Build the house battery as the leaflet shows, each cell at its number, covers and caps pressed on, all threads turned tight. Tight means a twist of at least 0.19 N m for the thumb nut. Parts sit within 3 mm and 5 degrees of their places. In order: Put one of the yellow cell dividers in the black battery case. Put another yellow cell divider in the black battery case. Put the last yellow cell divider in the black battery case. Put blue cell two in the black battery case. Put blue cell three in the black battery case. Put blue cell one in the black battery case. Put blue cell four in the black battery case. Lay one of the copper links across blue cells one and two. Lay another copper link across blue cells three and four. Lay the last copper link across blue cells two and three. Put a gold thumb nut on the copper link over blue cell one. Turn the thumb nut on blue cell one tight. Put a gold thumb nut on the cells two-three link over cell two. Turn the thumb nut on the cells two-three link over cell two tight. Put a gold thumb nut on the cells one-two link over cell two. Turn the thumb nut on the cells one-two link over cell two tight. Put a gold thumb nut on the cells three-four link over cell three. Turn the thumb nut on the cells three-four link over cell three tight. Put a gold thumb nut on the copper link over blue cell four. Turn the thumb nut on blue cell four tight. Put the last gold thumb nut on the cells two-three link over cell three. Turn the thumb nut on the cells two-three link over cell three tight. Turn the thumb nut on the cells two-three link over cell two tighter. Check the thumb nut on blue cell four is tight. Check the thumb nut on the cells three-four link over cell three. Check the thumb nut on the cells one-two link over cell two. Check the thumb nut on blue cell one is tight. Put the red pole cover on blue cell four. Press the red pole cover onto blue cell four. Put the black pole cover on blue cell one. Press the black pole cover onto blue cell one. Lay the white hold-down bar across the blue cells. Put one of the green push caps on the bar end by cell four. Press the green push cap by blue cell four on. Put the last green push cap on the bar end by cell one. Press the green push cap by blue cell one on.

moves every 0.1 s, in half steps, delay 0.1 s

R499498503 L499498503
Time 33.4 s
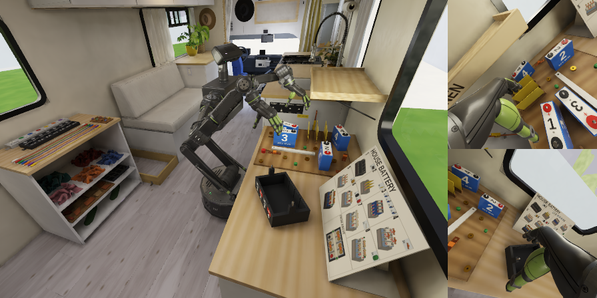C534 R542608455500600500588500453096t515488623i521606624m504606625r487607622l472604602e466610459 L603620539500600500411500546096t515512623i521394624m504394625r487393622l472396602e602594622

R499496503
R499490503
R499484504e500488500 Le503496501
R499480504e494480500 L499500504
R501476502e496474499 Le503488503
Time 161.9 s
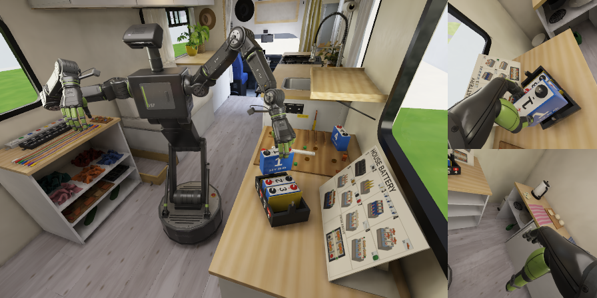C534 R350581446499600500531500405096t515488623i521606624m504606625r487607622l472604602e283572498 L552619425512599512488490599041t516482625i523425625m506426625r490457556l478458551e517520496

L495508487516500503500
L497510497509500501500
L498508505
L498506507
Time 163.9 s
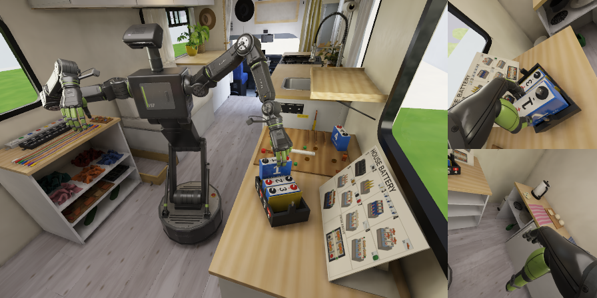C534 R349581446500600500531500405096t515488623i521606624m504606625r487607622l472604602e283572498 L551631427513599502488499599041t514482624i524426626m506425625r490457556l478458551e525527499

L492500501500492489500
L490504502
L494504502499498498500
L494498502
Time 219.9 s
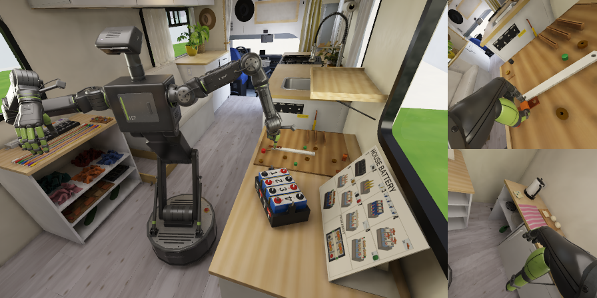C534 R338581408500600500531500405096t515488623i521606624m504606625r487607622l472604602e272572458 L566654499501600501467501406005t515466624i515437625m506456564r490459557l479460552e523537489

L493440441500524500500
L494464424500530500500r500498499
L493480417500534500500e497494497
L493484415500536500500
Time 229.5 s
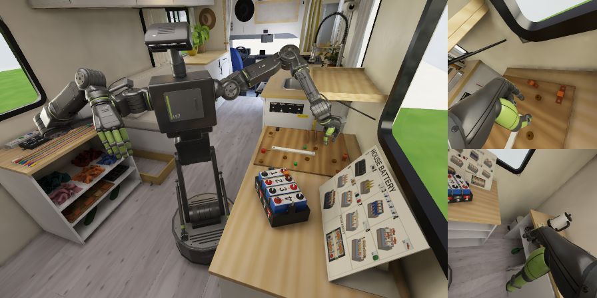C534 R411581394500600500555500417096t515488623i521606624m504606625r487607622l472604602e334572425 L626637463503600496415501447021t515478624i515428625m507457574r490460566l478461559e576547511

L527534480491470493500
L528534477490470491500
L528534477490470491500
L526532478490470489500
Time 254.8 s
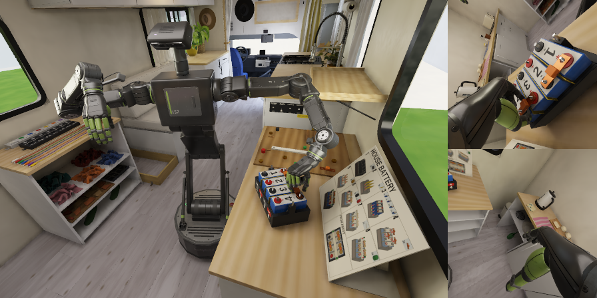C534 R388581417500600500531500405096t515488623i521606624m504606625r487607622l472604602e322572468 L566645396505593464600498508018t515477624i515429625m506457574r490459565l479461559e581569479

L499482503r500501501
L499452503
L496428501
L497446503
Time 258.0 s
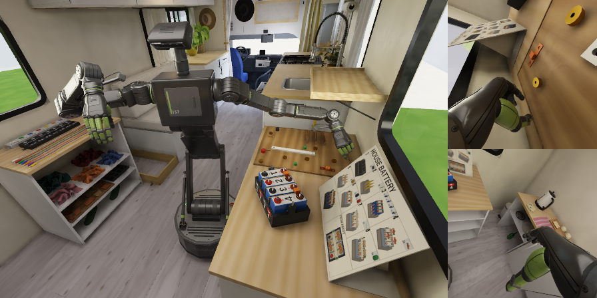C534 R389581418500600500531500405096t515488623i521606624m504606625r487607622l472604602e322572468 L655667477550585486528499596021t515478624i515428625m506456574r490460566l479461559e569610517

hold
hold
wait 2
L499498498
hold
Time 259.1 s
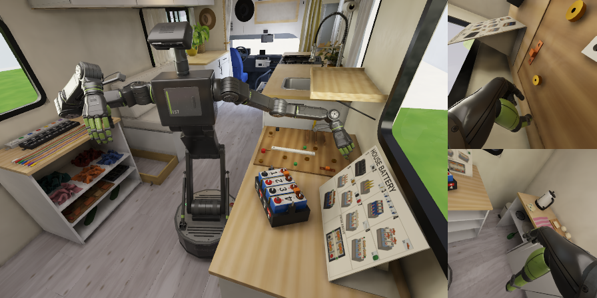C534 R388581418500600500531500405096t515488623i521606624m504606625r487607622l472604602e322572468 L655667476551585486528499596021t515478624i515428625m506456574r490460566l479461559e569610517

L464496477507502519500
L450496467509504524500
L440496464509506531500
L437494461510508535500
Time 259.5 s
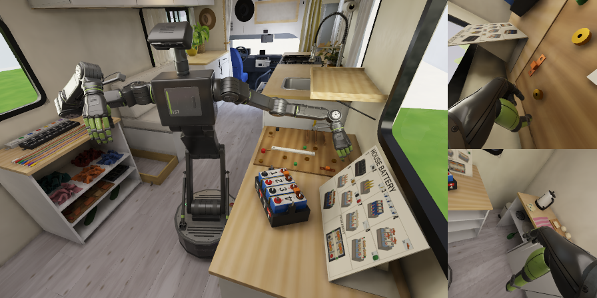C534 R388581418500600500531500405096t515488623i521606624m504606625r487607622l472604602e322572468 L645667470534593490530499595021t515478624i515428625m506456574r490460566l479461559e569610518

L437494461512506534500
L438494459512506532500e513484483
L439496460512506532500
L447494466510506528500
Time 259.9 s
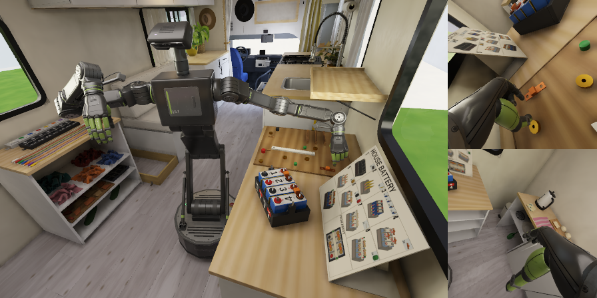C534 R388580418500600500531500405096t515488623i521606624m504606625r487607622l472604602e322572468 L632667462513599497534498594021t515478624i515428625m506456574r490460566l479461559e571607515

L459496475508504521500
L476496485504502511500
hold
hold
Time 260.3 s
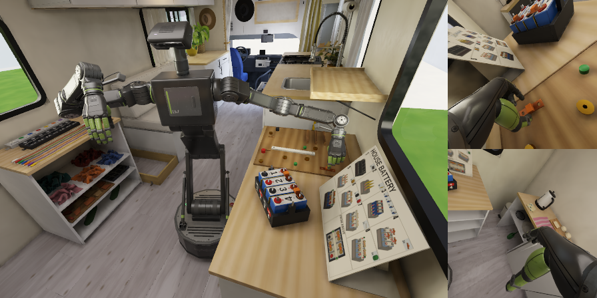C534 R388581418500600500531500405096t515488623i521606624m504606625r487607622l472604602e322572468 L625666458500600501537499593021t515478624i515428625m506456574r490460566l479461559e572606511

hold
L501510502500502500500
L501520502
L498520501500502500500
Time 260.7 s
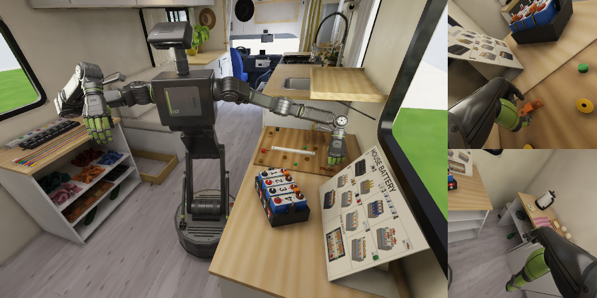C534 R388581418500600500531500405096t515488623i521606624m504606625r487607622l472604602e322572468 L625669458500600501538499593021t515478624i515428625m506456574r490460566l479461559e573607510

L498514501
L498508501
L498502501
L498500501
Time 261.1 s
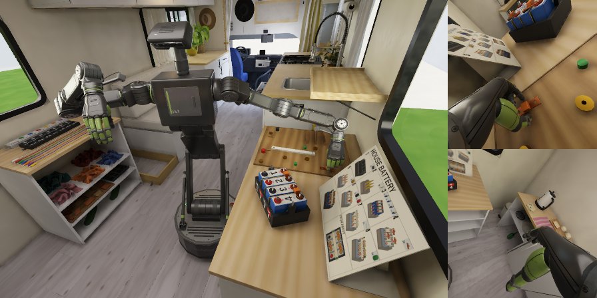C534 R388581418500600500531500405096t515488623i521606624m504606625r487607622l472604602e322572468 L625671458500600501538499592021t515478624i515428625m506456574r490460566l479461559e572608509

hold
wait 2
Lt500495500i500504500
hold
Li500504500
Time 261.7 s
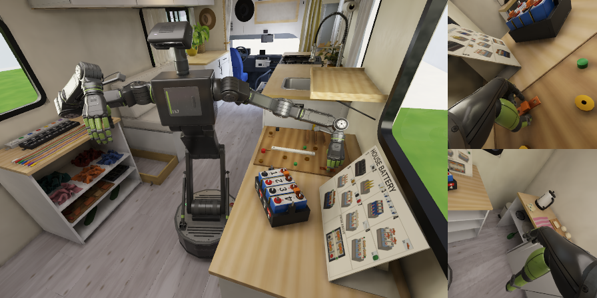C534 R388581418500600500531500405096t515488623i521606624m504606625r487607622l472604602e322572468 L625672458500600501538499592018t515476624i515430625m506456574r490460566l479461559e572608508

Lt500496500i500504500
Li500504500
Lt500496500i500504500
Lt500496500i500505500
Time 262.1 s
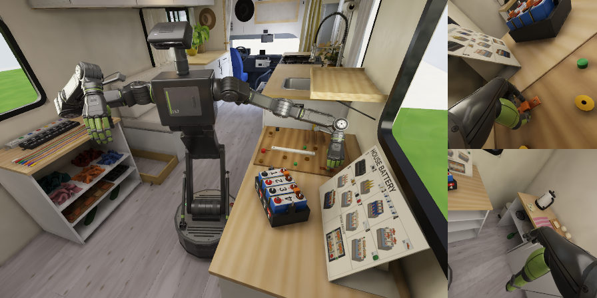C534 R388581418500600500531500405096t515488623i521606624m504606625r487607622l472604602e322572468 L625672458500600501538499592012t515472624i515434625m506456574r490460566l479461559e572608508

Li500505500
Lt500496500i500503500
Lt501495498i501505498m500500499
Lt501489496i502511496m500500497r500500497l500500498
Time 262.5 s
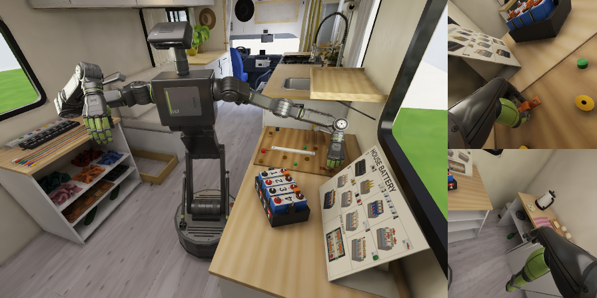C534 R388581418500600500531500405096t515488623i521606624m504606625r487607622l472604602e322572468 L625672458500600501538499592008t515469625i515437626m506456574r490460566l479461559e572608508

Lt502484494i503517494
Lt501484495i502516495m500500497r500500497l501500497
Lm500500497r500500497
Lm500500497l501499498
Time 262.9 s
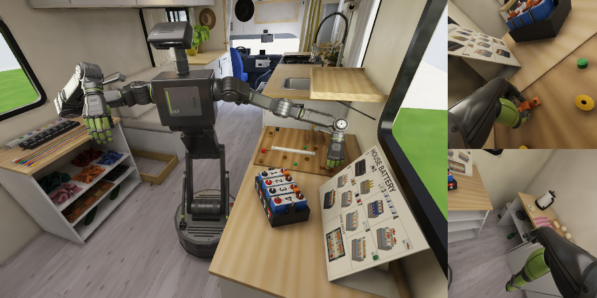C534 R388581418500600500531500405096t515488623i521606624m504606625r487607622l472604602e322572468 L625672458500600501538499592006t515468624i516438625m506456571r490460563l479461557e572608508

Lm500500497r500500497l500500498
hold
L496482501m500500497r500500497l500500498
L493458498500502500500
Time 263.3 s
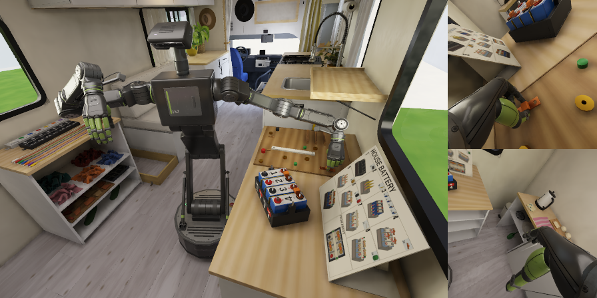C534 R388581418500600500531500405096t515488623i521606624m504606625r487607622l472604602e322572468 L625672458500600501538499592006t515468624i515439625m507456568r491460560l479461555e572608508

L476440487500508500500m500500497r499499498l500499498
L449438472500516500500
L428444460500524500500m500500497l500499498
L420450455498528501500m500499498r500499499e499494515
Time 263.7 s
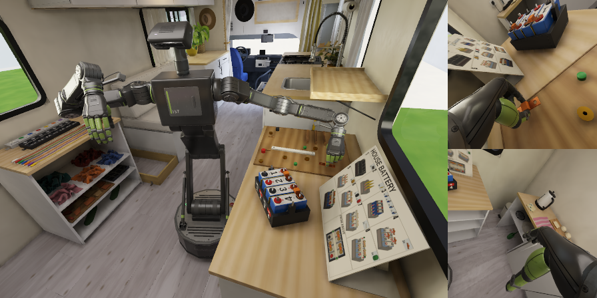C534 R388581418500600500531500405096t515488623i521606624m504606625r487607622l472604602e322572468 L618660454500600501546499589006t515468624i515439625m507456565r490459557l479459552e572606515

L417452453499528503500
L417454453501526502500
L417454453500528500500r500499499l500499500
L417454453500528500500
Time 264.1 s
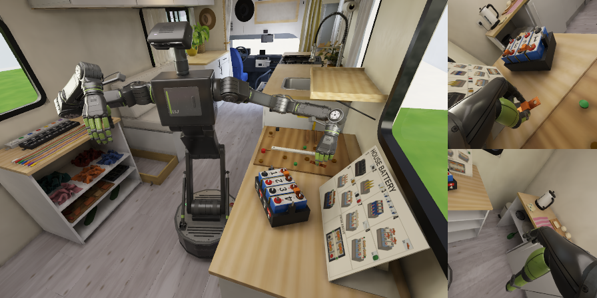C534 R388581418500600500531500405096t515488623i521606624m504606625r487607622l472604602e322572468 L601650443500600501563499578006t515468624i515439625m507455563r490459557l478459551e572605515

L416454452498528501500
L417456453499528503500
L420454455501528502500e518474468
L417452453500528500500e520468461
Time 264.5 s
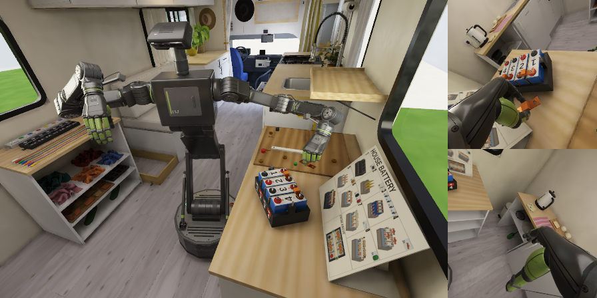C534 R388581418500600500531500405096t515488623i521606624m504606625r487607622l472604602e322572468 L585641433500600501577499564006t515468624i515439625m507455563r490458556l478458551e574603511

L417454453498526501500e518466457
L417454453498526501500
L417454453500528500500
L417454453500528500500
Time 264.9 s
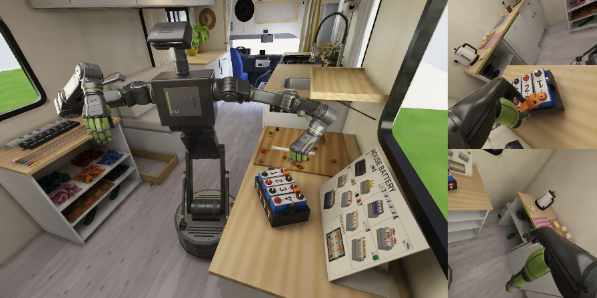C534 R388581418500600500531500405096t515488623i521606624m504606625r487607622l472604602e322572468 L568632422501600500588499547006t515468624i515439625m507455563r490458556l478458551e578595502

L417454453499528503500
L418454455499526503500
L425476457498524501500
L436516464498522501500
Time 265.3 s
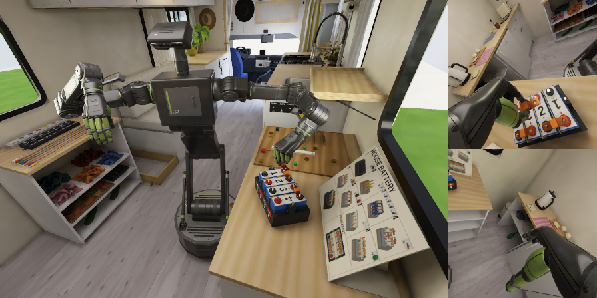C534 R388581417500600500531500405096t515488623i521606624m504606625r487607622l472604602e322572468 L548621410501600500597499525006t515468624i515439625m507455563r490458556l478458551e581573484

L456546478498514501500
L482560492
L498548501
L501522504
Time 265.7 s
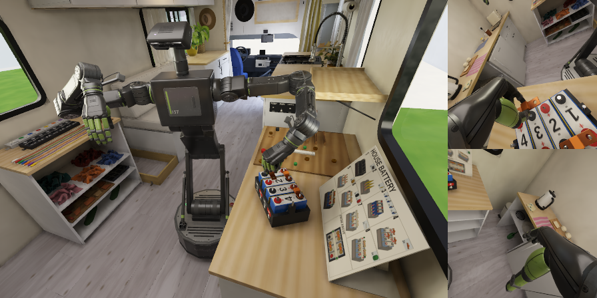C534 R388581417500600500531500405096t515488623i521606624m504606625r487607622l472604602e322572468 L540632405501600500599499517006t515468624i515439625m507455563r490458556l478458551e580565476

L501504502
hold
hold
L500526500500496500500
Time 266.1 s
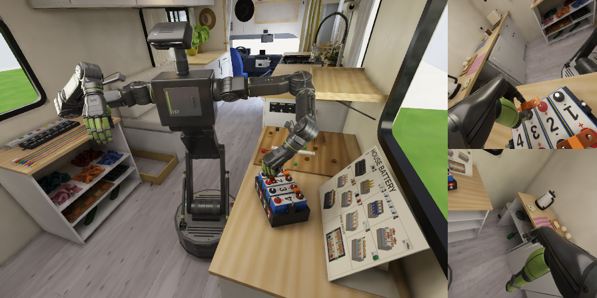C534 R388581418500600500531500405096t515488623i521606624m504606625r487607622l472604602e322572468 L541633405501600499599499517006t515468624i515439625m507455563r490458556l478458551e580565476

L500550500500494500500
L501538502
L501510502500498500500
hold
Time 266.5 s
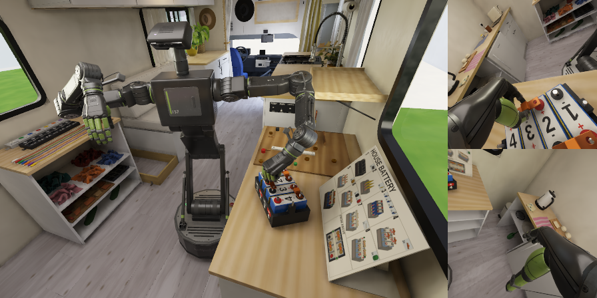C534 R388581417500600500531500405096t515488623i521606624m504606625r487607622l472604602e322572468 L541641405501600500598499519006t515468624i515439625m507455563r490458556l478458551e579565474

hold
hold
hold
L497496503
hold
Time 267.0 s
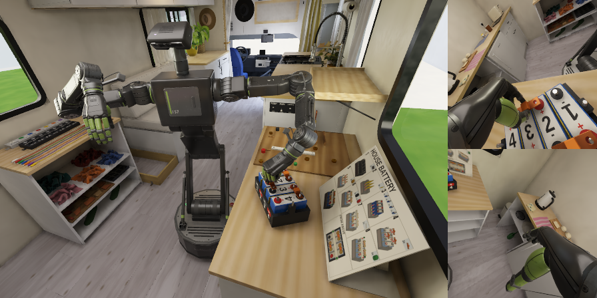C534 R388581418500600500531500405096t515488623i521606624m504606625r487607622l472604602e322572468 L541641405501600500598499520006t515468624i515439625m507455563r490458556l478458551e579565474

hold
hold
L499500503500502500500
L498502501500506500500
L498504501499506498500
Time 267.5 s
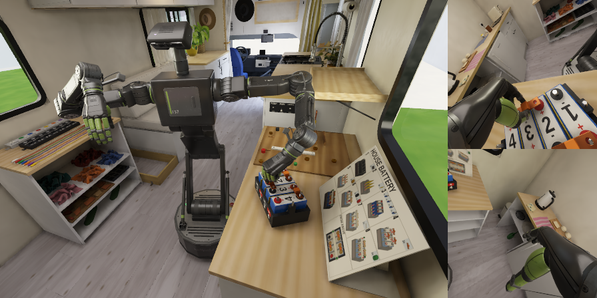C534 R388581418500600500531500405096t515488623i521606624m504606625r487607622l472604602e322572468 L541641405501600500598499519006t515468624i515439625m507455563r490458556l478458551e579564473

L499506503
L499508503
L499506503
L501506502
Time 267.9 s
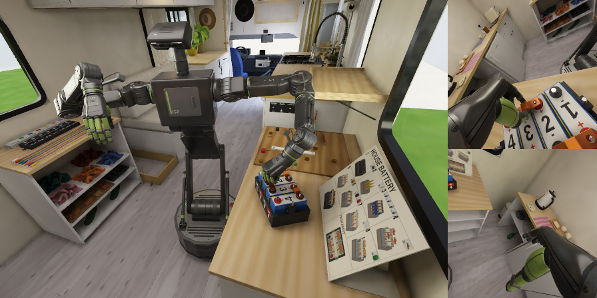C534 R388581417500600500531500405096t515488623i521606624m504606625r487607622l472604602e322572468 L541643405502600500599499517006t515468624i515439625m507455563r490458556l478458551e578564472

L501506502
L499506503
L499506503
L499504503
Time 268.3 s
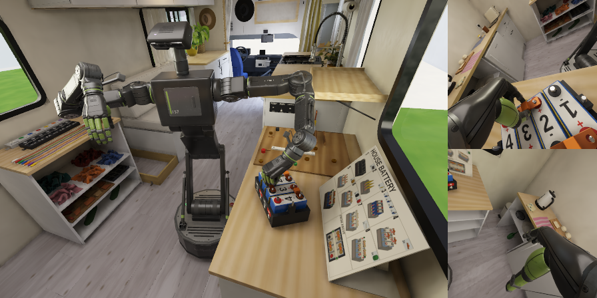C534 R388581417500600500531500405096t515488623i521606624m504606625r487607622l472604602e322572468 L541645405502600500599499517006t515468624i515439625m507455563r490458556l478458551e578564471

hold
hold
Lt501492498i501508498
Lt501500500i500501500
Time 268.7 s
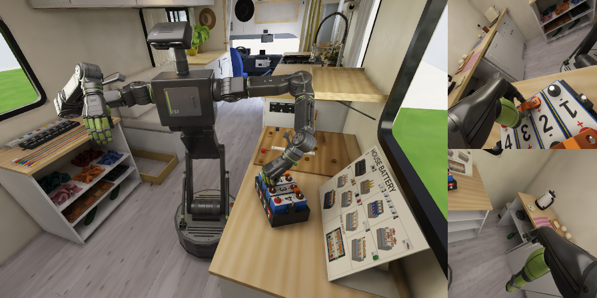C534 R388581418500600500531500405096t515488623i521606624m504606625r487607622l472604602e322572468 L541645405502600499599499517007t515468624i515439625m507455563r490458556l478458551e578564471

Lt500502500i500498500
Lt500504500i500496500
Lt500507500i500492500m500500502r500501502l500501501
Lt500507500m500499504r500503503l500500503
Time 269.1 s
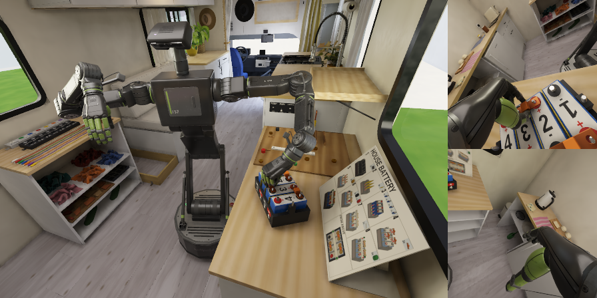C534 R388581417500600500531500405096t515488623i521606624m504606625r487607622l472604602e322572468 L541645405502600500599498517013t515473624i515434625m507455563r490458556l478458551e578564471

Lt500504500m500500506r500501506l500501503
Lm500500506r500501504l501502506
Lm499501505r500500503
Lr500500502l500500503
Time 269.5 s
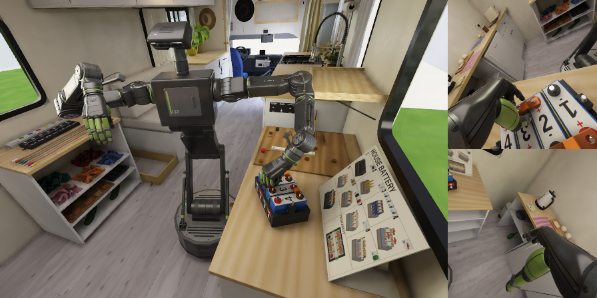C534 R388581418500600500531500405096t515488623i521606624m504606625r487607622l472604602e322572468 L541645405502600500599498517020t515477624i515429626m507455570r490460562l479461557e578564471

Lm500500502r500500502l500500502
Lm500500502r500500502
L499494503r500500502
L499488503r500500502
L499468503m500501501
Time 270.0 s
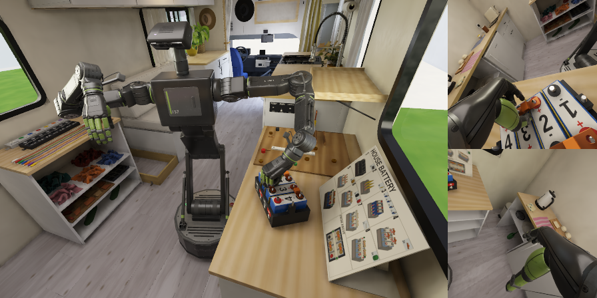C534 R388581417500600500531500405096t515488623i521606624m504606625r487607622l472604602e322572468 L541644405502600499599499517020t515477624i515429626m506456573r490460565l478461559e578564472

L499438503
L499436503
L499464503m500500501
hold
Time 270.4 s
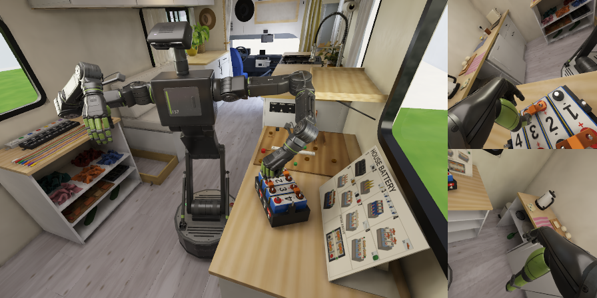C534 R388581418500600500531500405096t515488623i521606624m504606625r487607622l472604602e322572468 L541634405501600499599499517019t515477624i515429626m506457574r490460566l478461559e579565476

hold
hold
hold
L499468503t500504501i499497500
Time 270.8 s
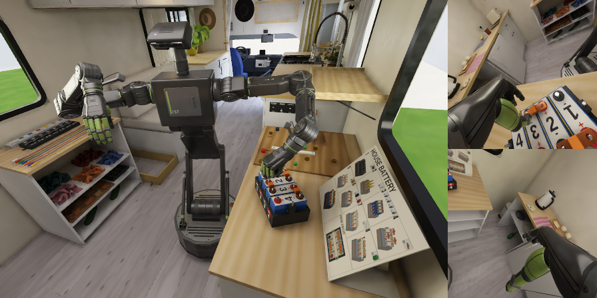C534 R388581417500600500531500405096t515488623i521606624m504606625r487607622l472604602e322572468 L541634405501600500599499517019t515477624i515429626m506457574r490460566l478461559e579564475

L500440506
L510436526500490500500i500497500
L521450552500480500500t500501500e516598573
L532488571501472502500e501640591
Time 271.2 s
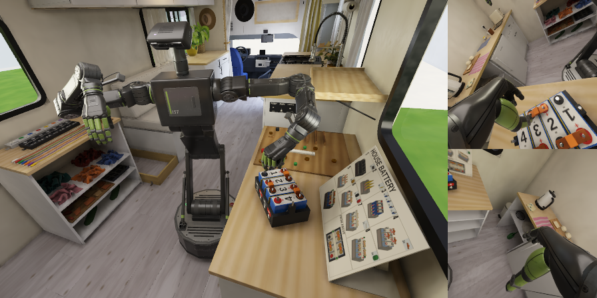C534 R388581417500600500531500405096t515488623i521606624m504606625r487607622l472604602e322572468 L543622410501600499597499524024t515481625i515426626m506456574r490460566l478461559e582576485

L541526585503468501500e481646600
L540542588500466500500e465626602
L539546590502464499500e455596606
L540544592502464499500e447574606
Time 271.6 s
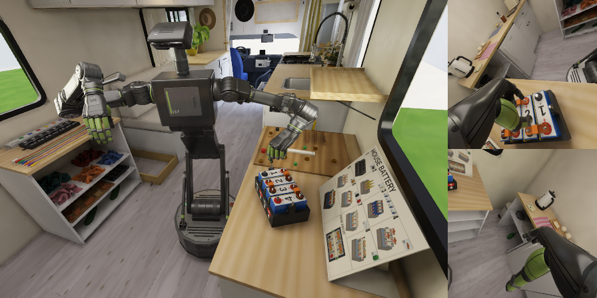C534 R388581418500600500531500405096t515488623i521606624m504606625r487607622l472604602e322572468 L552630429500600500588500548025t515481625i515426626m506456575r490460566l478461559e575604508

L539542590502466499500
L539544590502466499500
L540544588502466499500
L540544588502466499500
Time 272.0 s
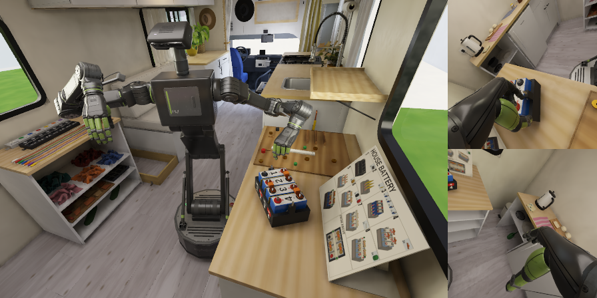C534 R388581418500600500531500405096t515488623i521606624m504606625r487607622l472604602e322572468 L559639446500600500574500567025t515481625i515426626m506456574r490460566l478461559e564613525

L540544588500466500500
L540544586500466500500
L541542585501466497500e424520553
L541542585501466497500e422528537
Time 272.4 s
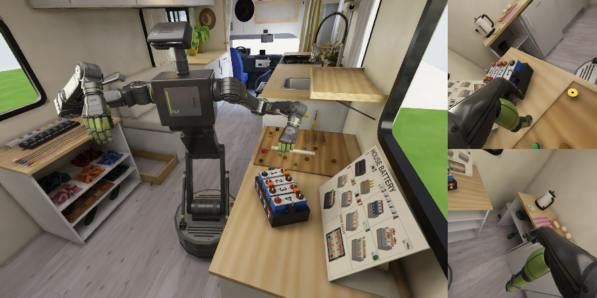C534 R388581418500600500531500405096t515488623i521606624m504606625r487607622l472604602e322572468 L569650469500600500551500586025t515481625i515426626m506456575r490460566l478461559e543620544

L541542585500466500500e427522528
L534536571500470500500
L527530556502476499500
L515516531502488499500
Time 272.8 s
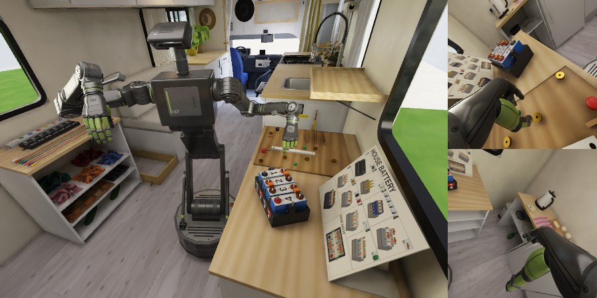C534 R388581418500600500531500405096t515488623i521606624m504606625r487607622l472604602e322572468 L576658485500600501531500595025t515481625i515426626m506456575r490460566l478461559e530623550

hold
hold
hold
hold
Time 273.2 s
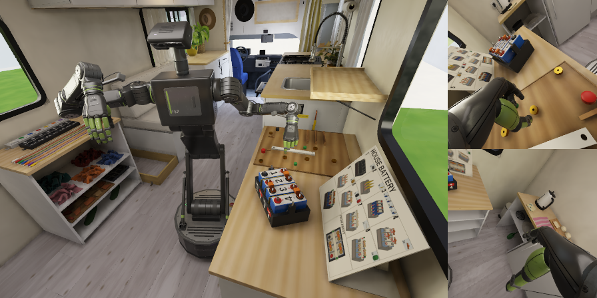C534 R388581418500600500531500405096t515488623i521606624m504606625r487607622l472604602e322572468 L577659486500600501529499596025t515481625i515426626m506456575r490460566l478461559e529622550

hold
L501500496
hold
hold
hold
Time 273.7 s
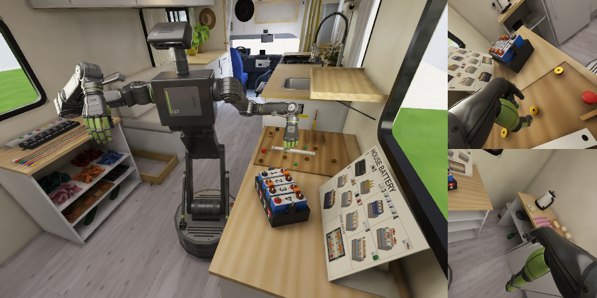C534 R388581418500600500531500405096t515488623i521606624m504606625r487607622l472604602e322572468 L577659486500600501529499596025t515481625i515426626m506456574r490460566l478461559e529623550

L500528500
L500554500
L500554500
L500538500
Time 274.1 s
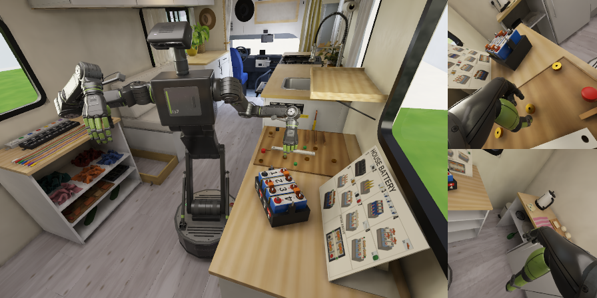C534 R388581418500600500531500405096t515488623i521606624m504606625r487607622l472604602e322572468 L577668486500600501529499596025t515481625i515426626m506456575r490460566l478461559e527625548

L500522500
L500512500
hold
hold
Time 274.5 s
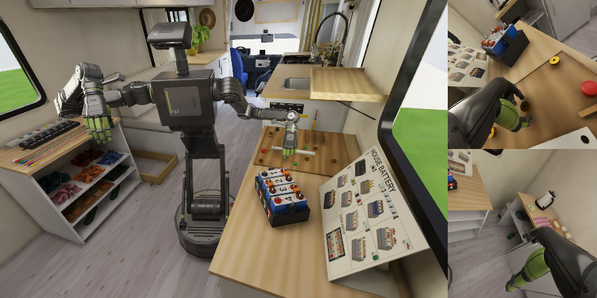C534 R388581418500600500531500405096t515488623i521606624m504606625r487607622l472604602e322572468 L577671486500600501529499596025t515481625i515426626m506456575r490460566l478461559e527626548

hold
Lt501494500i500506500
hold
Lt500494500i499506500
Lt500495500i500506500
Lt500495500i500506500
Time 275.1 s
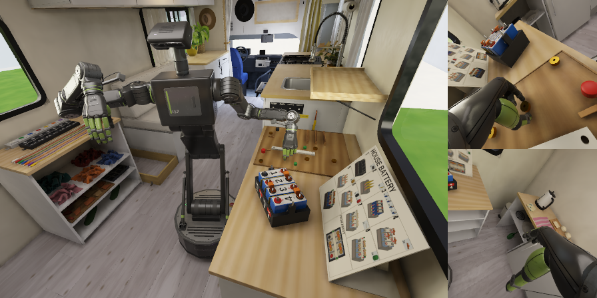C534 R388581418500600500531500405096t515488623i521606624m504606625r487607622l472604602e322572468 L577671486500600501529499596016t515475625i515431626m506457574r490460566l478461559e527626548

L499500498t500495500i501507500
Lt500495500i500502500
Lt500495498i501506498m500500499
Lt500490496i501511496m500500497r500499498l501500498
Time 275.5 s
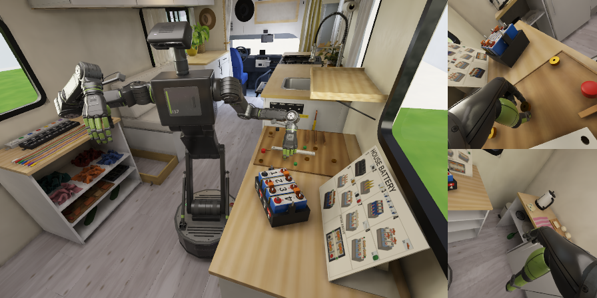C534 R388581418500600500531500405096t515488623i521606624m504606625r487607622l472604602e322572468 L577671486500600501529499596011t515472625i515436626m506457574r490460566l478461559e527626548

Lt501486495i502516494r500500497
Li502514496m500500497l501500497
Lm500500497r500500497
Lm500500497r500500497l500500498
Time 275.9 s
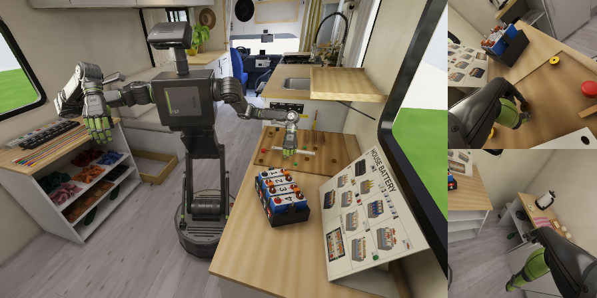C534 R388581418500600500531500405096t515488623i521606624m504606625r487607622l472604602e322572468 L577671486500600501529499596009t515471624i515437625m506456571r490460563l479461557e527626548

Lm500500497r500500497l500500498
hold
L499482498m500500497r500500497l500499498
L498456494500502500500
